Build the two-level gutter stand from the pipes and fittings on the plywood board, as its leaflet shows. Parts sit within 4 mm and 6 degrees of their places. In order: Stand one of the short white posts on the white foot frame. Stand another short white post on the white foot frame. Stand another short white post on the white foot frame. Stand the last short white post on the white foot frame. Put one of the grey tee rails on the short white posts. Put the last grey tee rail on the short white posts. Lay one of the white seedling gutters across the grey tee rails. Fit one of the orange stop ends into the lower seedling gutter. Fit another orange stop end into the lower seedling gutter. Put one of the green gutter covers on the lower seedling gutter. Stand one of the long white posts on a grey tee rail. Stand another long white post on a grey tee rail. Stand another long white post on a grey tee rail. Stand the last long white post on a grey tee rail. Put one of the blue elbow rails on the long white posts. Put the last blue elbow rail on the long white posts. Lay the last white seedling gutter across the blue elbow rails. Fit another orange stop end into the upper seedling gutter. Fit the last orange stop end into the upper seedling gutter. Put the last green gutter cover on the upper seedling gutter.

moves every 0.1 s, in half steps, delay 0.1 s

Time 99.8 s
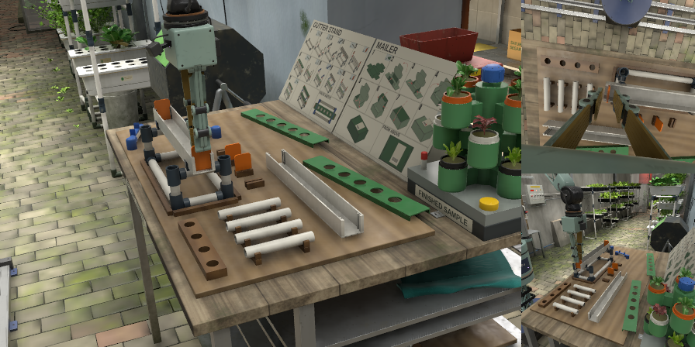C523 R459612561500600500466500594028e374448539

R556498512500514500540
R574516516500524502540
R578522518500532500540
R578524516500538498540
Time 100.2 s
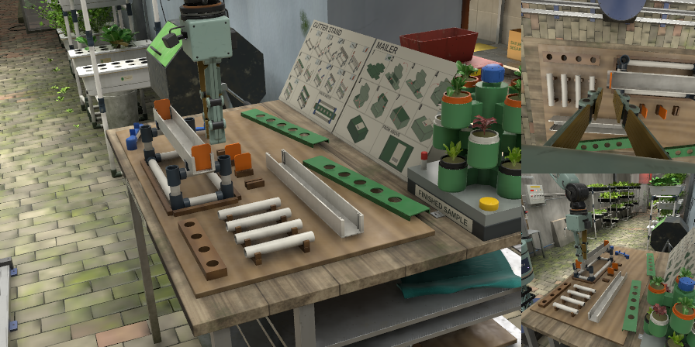C523 R469610563499600500475500597033e380453541

R578524516500538498531
R578526516502538498500
R578528518502538496500
R576528516500538496500
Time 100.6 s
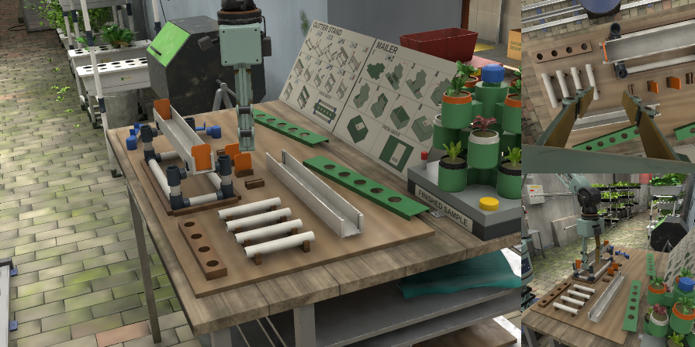C523 R486615567498600500503500600077e393464543

R578530516500538496500
R576532516500538496500
R576530516501538494500
R576532516501538494500
